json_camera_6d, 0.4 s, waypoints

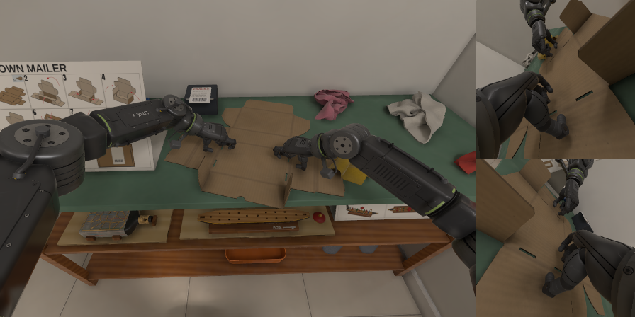R 150 13 652, -7 51 86, -86 -47 21, 31, tips 13 10 91, 13 69 91, 5 37 63, -8 34 56, -18 32 50. L -53 -25 691, 18 56 81, -98 12 14, 31, tips 13 -9 91, 13 -69 91, 5 -37 62, -8 -33 55, -18 -33 50. Base. Head -2 45. Camera 487, 0 -70 -71
{"right": {"position": [0.150, 0.013, 0.652], "rotation": [-0.513, 0.716, -0.474, -0.855, -0.474, 0.209], "gripper": 0.031, "thumb": [0.013, 0.010, 0.091], "index": [0.013, 0.069, 0.091], "middle": [0.005, 0.037, 0.063], "ring": [-0.008, 0.034, 0.056], "little": [-0.018, 0.032, 0.050]}, "left": {"position": [-0.053, -0.025, 0.691], "rotation": [0.020, 0.817, -0.576, -0.984, 0.120, 0.135], "gripper": 0.031, "thumb": [0.013, -0.009, 0.091], "index": [0.013, -0.069, 0.091], "middle": [0.005, -0.037, 0.062], "ring": [-0.008, -0.033, 0.055], "little": [-0.018, -0.033, 0.050]}, "base": [0.000, 0.000, 0.000], "head": [-0.029, 0.790]}

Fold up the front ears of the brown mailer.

{"right": {"position": [0.150, 0.022, 0.657], "rotation": [-0.510, 0.717, -0.474, -0.857, -0.473, 0.206], "gripper": 0.031, "thumb": [0.013, 0.010, 0.090], "index": [0.013, 0.068, 0.091], "middle": [0.005, 0.036, 0.063], "ring": [-0.009, 0.034, 0.056], "little": [-0.017, 0.032, 0.050]}, "left": {"position": [-0.053, -0.016, 0.695], "rotation": [0.015, 0.815, -0.580, -0.982, 0.122, 0.146], "gripper": 0.031, "thumb": [0.013, -0.009, 0.090], "index": [0.013, -0.069, 0.091], "middle": [0.005, -0.037, 0.062], "ring": [-0.008, -0.034, 0.055], "little": [-0.017, -0.033, 0.050]}, "base": [0.000, 0.000, 0.000], "head": [-0.028, 0.790]}
